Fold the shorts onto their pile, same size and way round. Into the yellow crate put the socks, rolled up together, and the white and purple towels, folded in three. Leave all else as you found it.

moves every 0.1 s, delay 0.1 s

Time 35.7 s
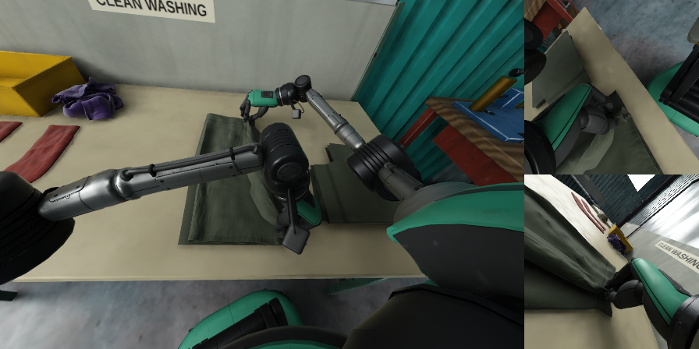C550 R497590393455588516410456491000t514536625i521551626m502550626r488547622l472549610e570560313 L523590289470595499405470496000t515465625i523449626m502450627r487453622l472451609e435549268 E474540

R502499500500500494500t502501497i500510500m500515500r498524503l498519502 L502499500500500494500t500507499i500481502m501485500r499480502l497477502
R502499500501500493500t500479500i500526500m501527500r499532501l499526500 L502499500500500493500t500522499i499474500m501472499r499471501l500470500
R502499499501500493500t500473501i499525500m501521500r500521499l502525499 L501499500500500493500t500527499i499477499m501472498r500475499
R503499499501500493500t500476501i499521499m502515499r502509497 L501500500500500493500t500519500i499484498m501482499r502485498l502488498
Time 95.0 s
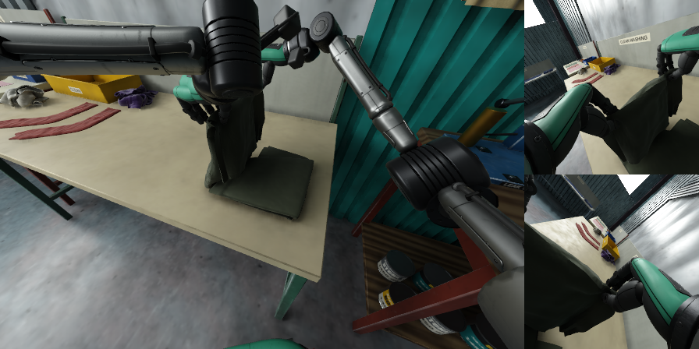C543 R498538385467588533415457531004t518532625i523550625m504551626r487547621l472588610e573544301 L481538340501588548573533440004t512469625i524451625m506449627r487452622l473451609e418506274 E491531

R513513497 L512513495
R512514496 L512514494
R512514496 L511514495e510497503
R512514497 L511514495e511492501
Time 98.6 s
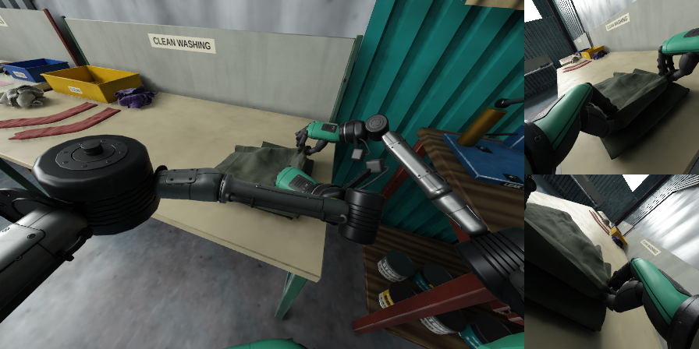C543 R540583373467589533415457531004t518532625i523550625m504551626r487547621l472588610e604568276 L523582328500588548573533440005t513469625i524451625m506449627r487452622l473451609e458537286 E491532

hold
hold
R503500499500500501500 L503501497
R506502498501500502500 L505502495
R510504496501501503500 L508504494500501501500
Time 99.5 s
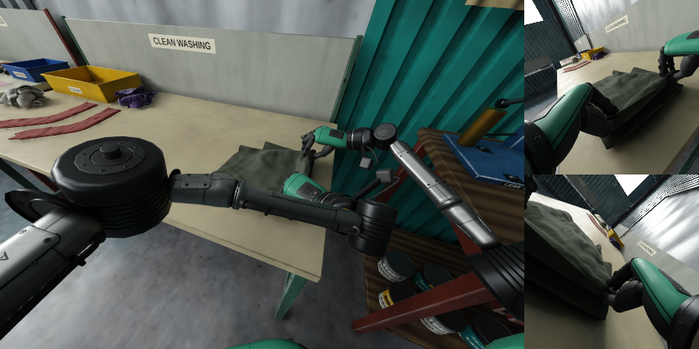C543 R545585371462586535418452530004t518532625i523550625m504551626r487547621l472588610e607570271 L528585325499587550572535440005t513469625i524451625m506449627r487452622l473451609e463537285 E491532

R511509495501500503500 L510510493
R508509496 L508509494
R506506497501500501500 L506507495
R503504499 L504505496
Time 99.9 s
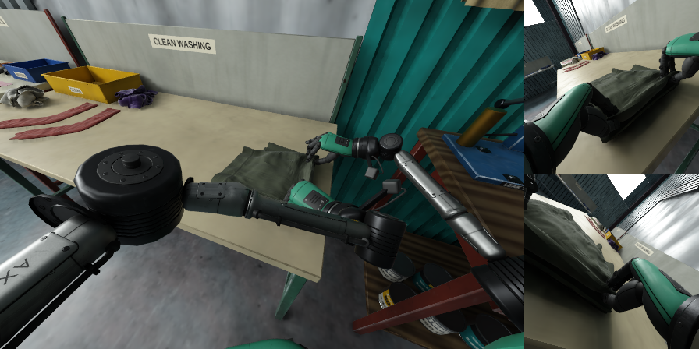C543 R548589369459584536420448529004t518531625i523550625m504551626r487547621l472588610e608572268 L531588324498586550572536441005t513470625i524451625m506450626r487452622l473451609e468540284 E491532

hold
R501501500i496484493
hold
Rm501492496
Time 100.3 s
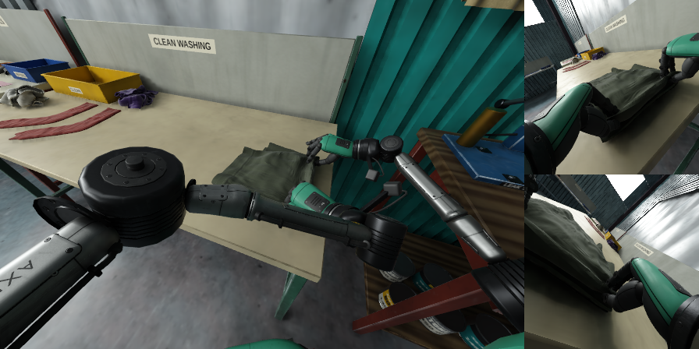C543 R549590369458583536420447529004t518532625i522550626m504551626r487547621l472588610e608573267 L531589324498586550572536441005t513470625i524451625m506450626r487452622l473451609e468540284 E491532

Rt500525491i498486494m501494497r500501501 Lt505470489i495514494m499509496r500500499l499499501
R501500500t499512496i499500499m500505499r499508501l500498500 Lt503484494i497503498m498497498r500492500l498492502
R501499500t498494499i500516501m499519501r498521501l500493500 L501500498t502504499i498485501m498483500r499480502l498478501
R501498500t497485500i497525500m500522501r500527500l500492500 Lt502514499i497475500m500479499r500472501l500473500
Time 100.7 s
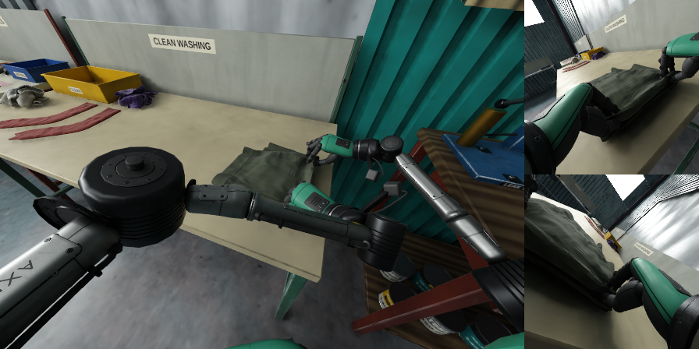C543 R549590369458583537420447529006t518532624i523552626m504554626r487551622l472586610e608573267 L531589323498586550572536440006t514468625i525447626m504446626r487447622l471446610e468540284 E491532

R500497500t498482500i499522499m500517499r500522500 L500499499t501518500i498478499m500477499r501477499l502480499
R500497499i498516498m500511498r500510499l500500499 Li497483498m501487499r502486497
R499497499t500496500i499506499m500505499r501505499l500500499 L499498500t500504500i499494499m500494500r501494498l501496499
R500497499i500501500 Lr500499500
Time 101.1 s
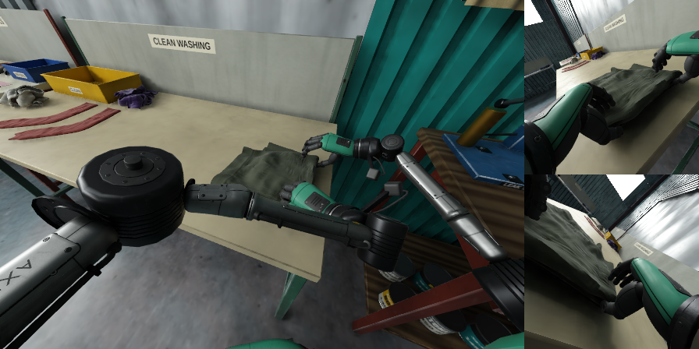C543 R549589369459583536420448529046t515516624i521577625m504576625r487575622l472580610e608572267 L531589323499587550572535440047t515484624i521423625m504423625r488421621l472422610e468540284 E491532

R500497500r501502500 L500498500r499502501
R500497500t500501500 Lm500501500
L499498500
R499498499 L499498500
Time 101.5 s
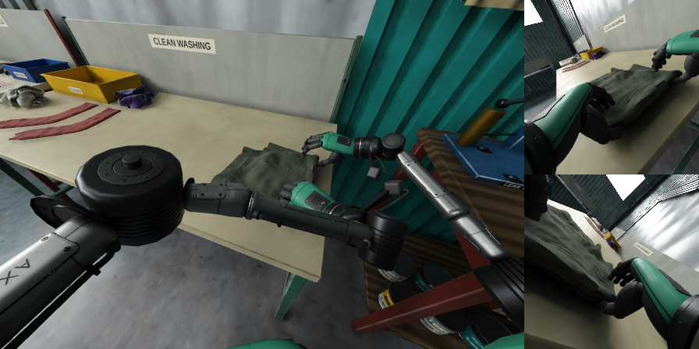C543 R549588369459583536420448529046t515516624i521577625m504577625r488578622l472579609e608572267 L531588323499587550572535440046t515484624i521423625m504423625r487422622l472421609e468540284 E491532

R500497500 L499498500
R500497500 L499498500
R500498500
hold
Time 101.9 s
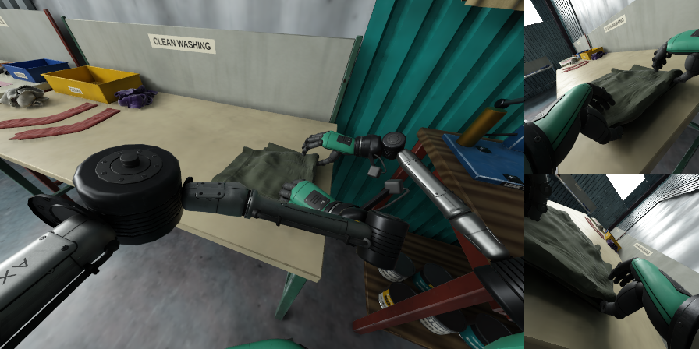C543 R549587369459583536420448529046t515516624i521577625m504577625r488578622l472579609e609572267 L531588323499587550571535440046t515484624i521423625m504423625r487423622l472421609e467539284 E491532

hold
R501493499t500498500i500502500m500502500r500502500l500502500e505494501 L500493500499500499500t500502500i500498500m500498500r500498500l500498500e500491501
R501485499499500499500t500493500i500508500m500508500r500508500l501506500e507490502 L500486500498500499500t500507500i500493500m500492500r500492500l500492500e498485502
R501476499499500498500t500491500i500510500m500510500r500510500l500510500 L499478500498500499500t500509500i500491500m500490500r500490500l501493500e497481502
R501472498499500497500r500507500 L498474499497500498500e494481502
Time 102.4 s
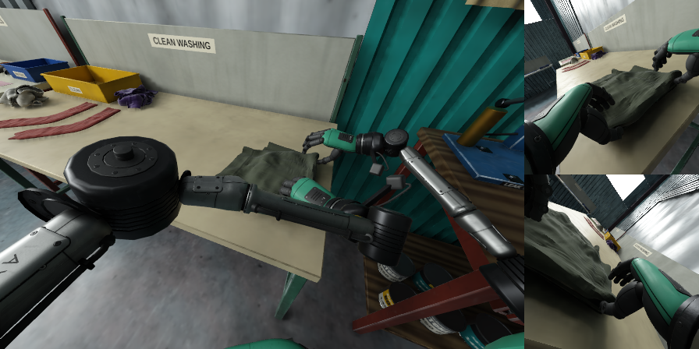C543 R549584368459584536420448529050t515514624i521579625m504580625r488580622l472582609e610569267 L531585323500587549572534439050t515486624i521420625m504421625r487420622l472418609e467536284 E491532

R502471497498503496500t500496500m500503500 L496472500495501498500l501499500e490482502
R502474495496505495500 L493474500494503499500l500499500e487485502
R501476493495508495500 L486476501494504500500l500498500
R501479491494510495500 L478478501494506500500l499498500
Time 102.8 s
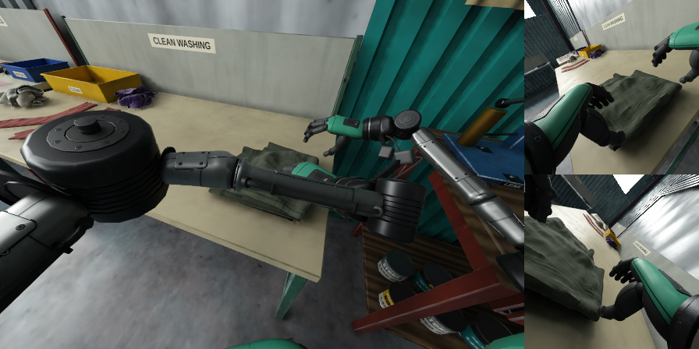C543 R550573367465587535418454534065t515507624i521587625m504587625r488587622l472590609e613563269 L530574323502590543571529436064t515493624i521414625m504413625r487413622l473413609e463529285 E491532

R501481489493511495500 L470480502493506501500e461483502
R501482487493511495500 L464481502493507501500e457475499
R500484486494511495500 L461483502493507501500e454468494
R500487485494511495500 L459485501493506501500e452464488
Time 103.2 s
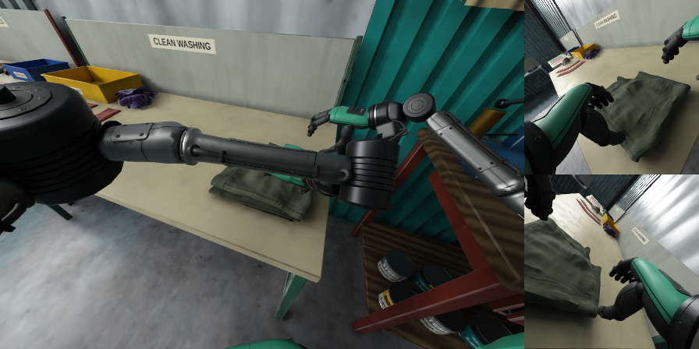C543 R551565363476592531421463549065t515507624i521587625m504587625r488587622l472590609e618556267 L519566323505594534565523428065t515493624i521414625m504413625r487413622l472411609e448522286 E491532

R500487485493511495500 L459487500493506501500e455470485
R500490485493511495500 L461490499493506501500e455484485
R499494485494511497500 L463494499494507501500e458494485
R500492487495511499500 L465492499496507502500
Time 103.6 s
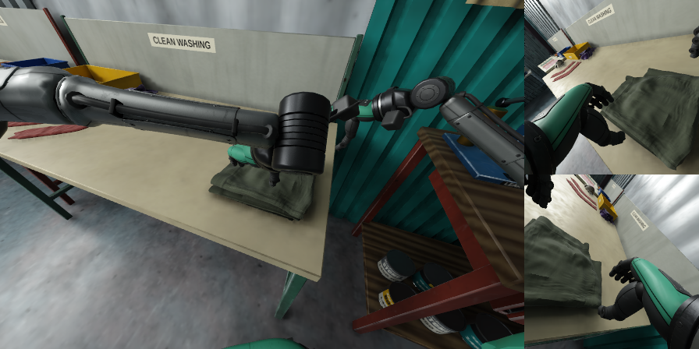C543 R552561357488596525428474564065t515507624i521587625m504587625r488587622l472590609e621550266 L502561323508597525558516420065t515493624i521414625m504413625r487413622l472411609e430511281 E491531

R500496485495511500500 L466495497496507503500
R500495485495511499500 L467495496496508503500
R499495485495511499500 L466495496496508502500
R499495485495511499500 L465496496496507502500
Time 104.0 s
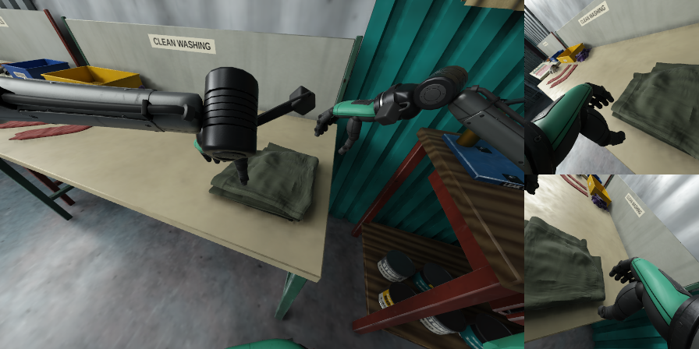C543 R552559351492598520439479577065t515507624i521587625m504587625r488587622l472590609e622547264 L488559322507598518549513414065t515493624i521413625m504413625r487413622l472411609e414511273 E491532

R499496485495511500500 L465496495496507502500
R499496484495511500500 L466496494497508503500
R499496484495511499500 L466496494497508503500
R498496483495511499500 L465496494496507503500
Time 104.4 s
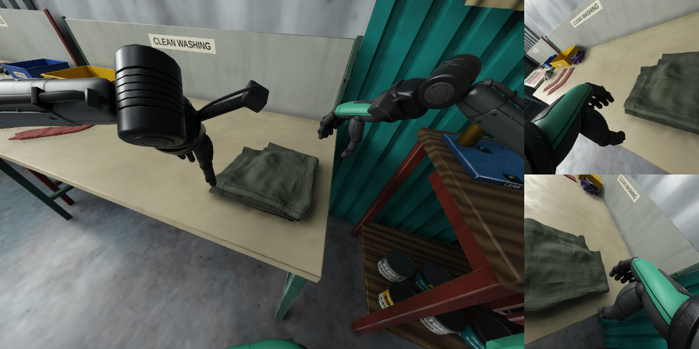C543 R552557344495599514452485587065t515507624i521587625m504587625r488587622l472590609e623545263 L474557319506599513539509408065t515493624i521413625m504413625r487413622l472411609e400513263 E491532

R498497483495511499500 L464497493496507502500
R498497483495511499500 L464498492496508502500
R498497483495511499500 L464498491496508502500
R498498483495510500500 L465498491496507503500
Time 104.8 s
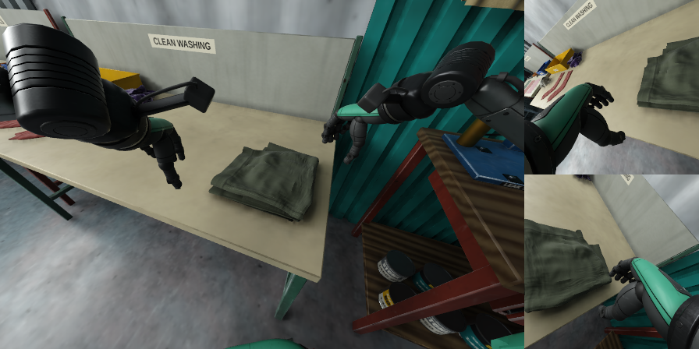C543 R551556337498600508466492594065t515507624i521587625m504587625r488587622l472590609e623544264 L459556316504600507528506404065t515493624i521414625m504413625r487413622l472411609e388517250 E491532

R498499483496510500500 L467498492497507502500
R498499485496509499500 L471499493497506502500
R498499488497507499500 L477499494497505502500
R499499492497505499500 L483500495498503501500
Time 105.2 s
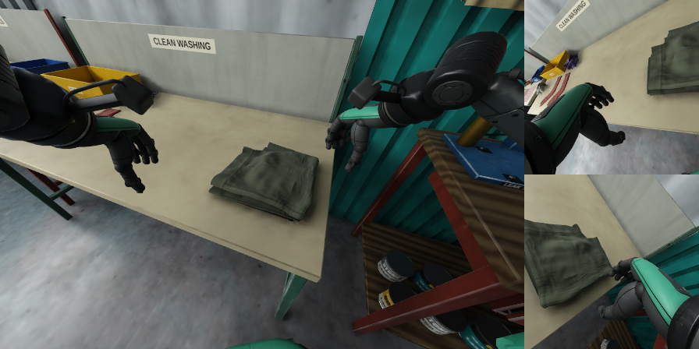C543 R550556330499600503480497598065t515507624i521587625m504587625r488587622l472590609e622544266 L446556312501600502518502402065t515493624i521413625m504413625r487413622l472411609e381521237 E491532

R500501495 L491500497499502501500
L497500499
R500500500
hold
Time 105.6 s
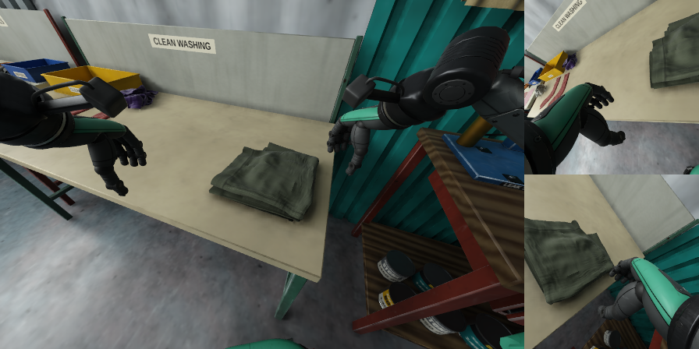C543 R550556328500600500485500599065t515507624i521587625m504587625r488587622l472590609e622545267 L441556311500600500515500401065t515493624i521413625m504413625r487413622l472411609e380523232 E491532

hold
hold
B501502499
B504508498
B508518495
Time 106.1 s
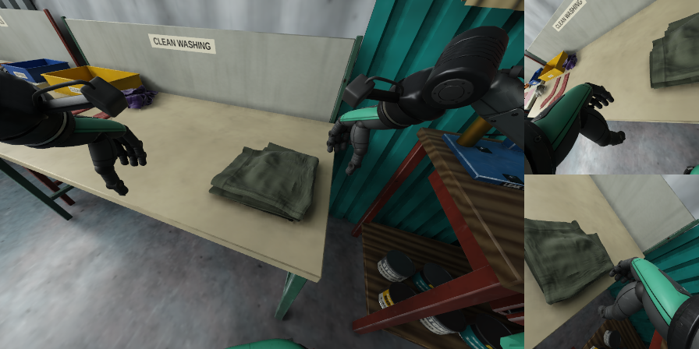C543 R550556328500600500485500599065t515507624i521587625m504587625r488587622l472590609e621545267 L441556311500600500515500401065t515493624i521413625m504413625r487413622l472411609e380522233 E491532

B512529493
B516538491
R496499500 B520546489
B523552487
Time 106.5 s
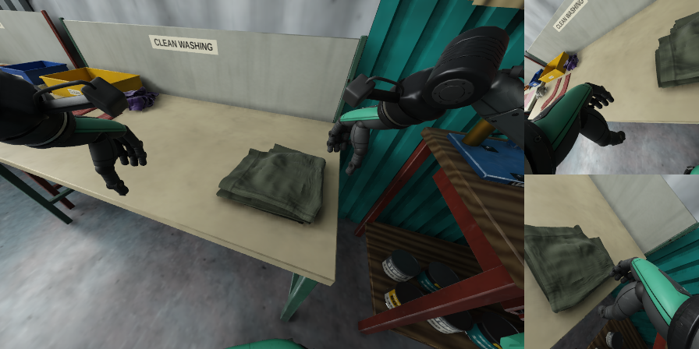C543 R550556328500600500485500599065t515507624i521587625m504587625r488587622l472590609e621545267 L441556311499600500515500401065t515493624i521413625m504413625r487413622l472411609e379522233 E491532

B525558485
B527562484
B529565483
B530566483
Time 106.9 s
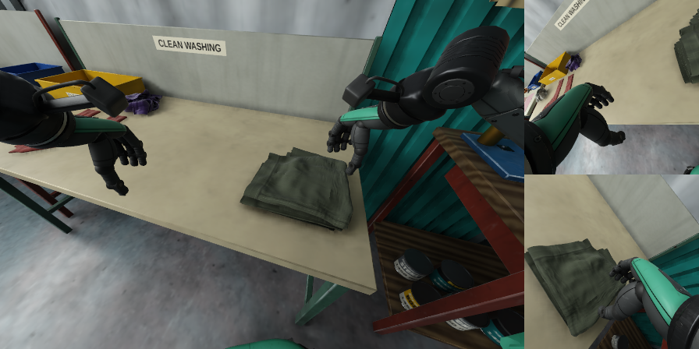C543 R550556328500600500485500599065t515507624i521587625m504587625r488587622l472590609e621545267 L441556311500600500515500401065t515493624i521413625m504413625r487413622l472411609e379522233 E491532

B529566484
B528564484
B526561485
B525556486
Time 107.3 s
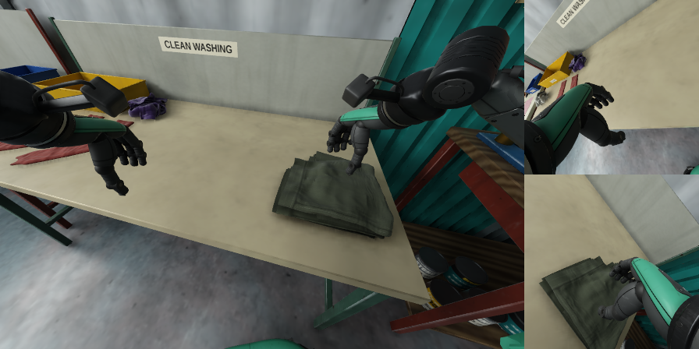C543 R550556328500600500485500599065t515507624i521587625m504587625r488587622l472590609e622545267 L441556311500600500515500401065t515493624i521413625m504413625r487413622l472411609e380522232 E491532

B522549488
B518541489
B514533491
B510524494
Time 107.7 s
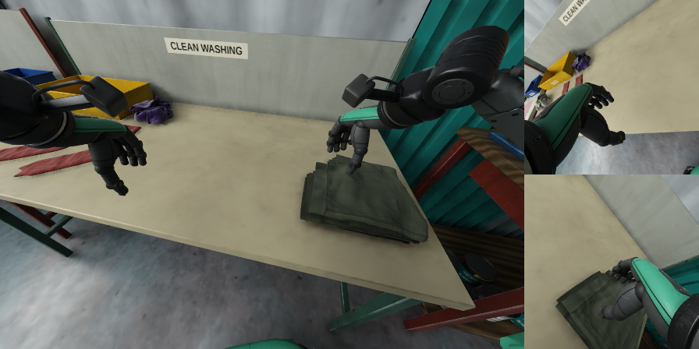C543 R550556328501600500485500599065t515507624i521587625m504587625r488587622l472590609e622545267 L441556311500600500515500401065t515493624i521413625m504413625r487413622l472411609e381522232 E491532

L502498498 B506515497
hold
B501504499
B502507498
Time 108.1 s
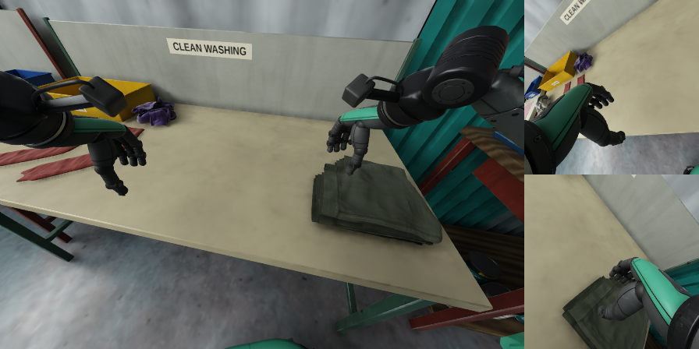C543 R550556328501600500485500599065t515507624i521587625m504587625r488587622l472590609e622545267 L441556311500600500515500401065t515493624i521413625m504413625r487413622l472411609e381522232 E491532

B503514497
B504519496
B505525495
B506530494
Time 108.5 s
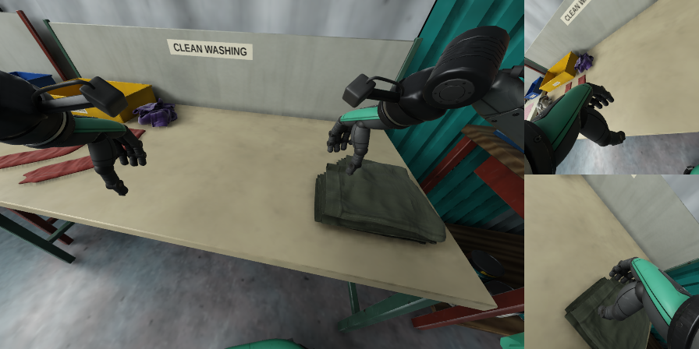C543 R550556328500600500485500599065t515507624i521587625m504587625r488587622l472590609e621545267 L441556311500600500515500401065t515493624i521413625m504413625r487413622l472411609e379522232 E491532

B507534493
B508538492
B509542490
B510547490
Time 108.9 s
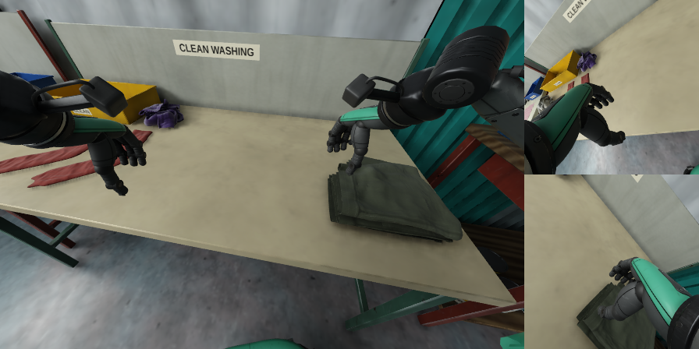C543 R550556328500600500485500599065t515507624i521587625m504587625r488587622l472590609e621545267 L441556311500600500515500401065t515493624i521413625m504413625r487413622l472411609e379523233 E491531

B511551489
B512555489
B513559487
B514562487
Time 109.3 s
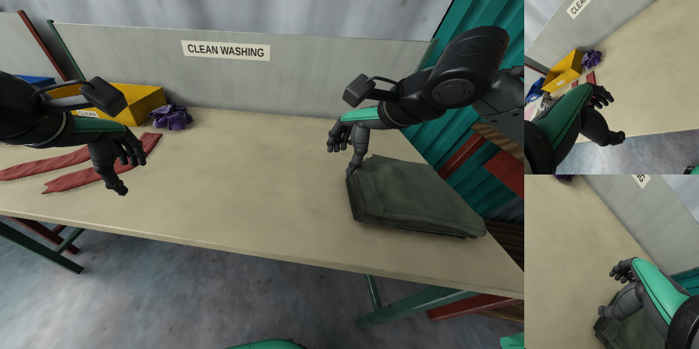C543 R550556328500600500485500599065t515507624i521587625m504587625r488587622l472590609e621545267 L441556311500600500515500401065t515493624i521413625m504413625r487413622l472411609e380523233 E491532

B514565486
B515568486
B515571485
B516573485
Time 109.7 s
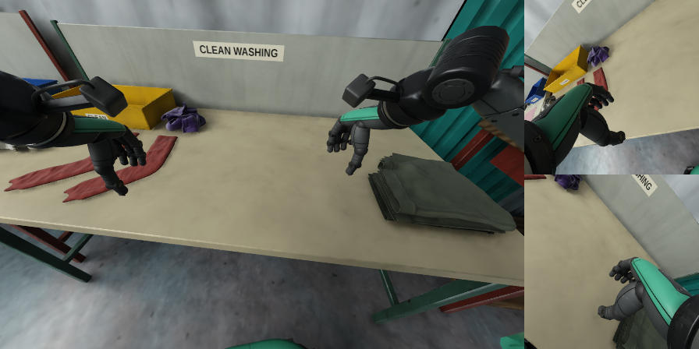C543 R550556328500600500485500599065t515507624i521587625m504587625r488587622l472590609e621545267 L441556311500600500515500401065t515493624i521413625m504413625r487413622l472411609e380522233 E491532

B516574484
B517575484
B517576483
B517578484
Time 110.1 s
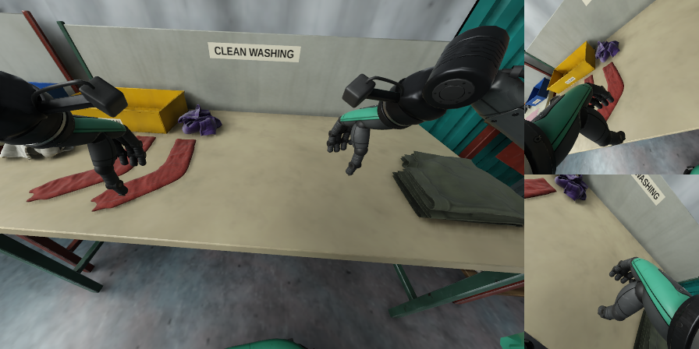C543 R550556328500600500485500599065t515507624i521587625m504587625r488587622l472590609e621545267 L441556311500600500515500401065t515493624i521413625m504413625r487413622l472411609e380522233 E491532

B517578483
B517578484
B517578483
B517578484
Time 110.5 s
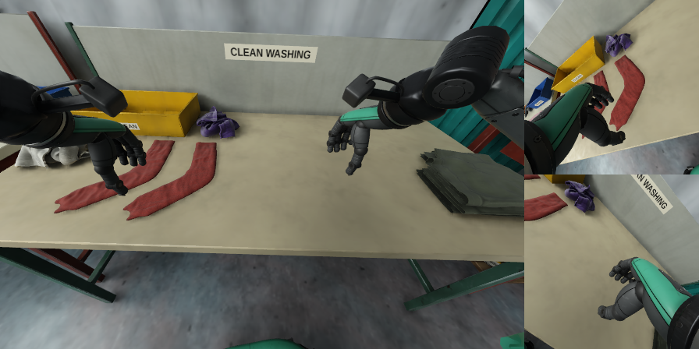C543 R550556328500600500485500599065t515507624i521587625m504587625r488587622l472590609e622545267 L441556311500600500515500401065t515493624i521413625m504413625r487413622l472411609e380523233 E491531

B517576484
B517575484
B516573484
B515571485
